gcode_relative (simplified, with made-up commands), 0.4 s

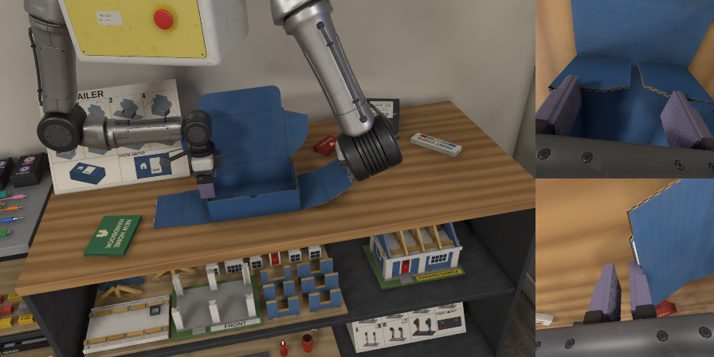R 290 -333 59, 22 7 -97, -34 94 -1, 13. L 126 37 85, -1 0 -100, 94 35 -1, 88. Base. Camera -807 -489 824, 77 29 -58, 29 -95 -9

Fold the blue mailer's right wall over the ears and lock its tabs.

T1 G91 G1 X-9.3 Y29.2 Z44.0 A-2.6 B7.9 C0.7 S13.6
T2 G91 G1 X0.0 Y0.0 Z0.0 A0.0 B0.0 C0.0 S88.0
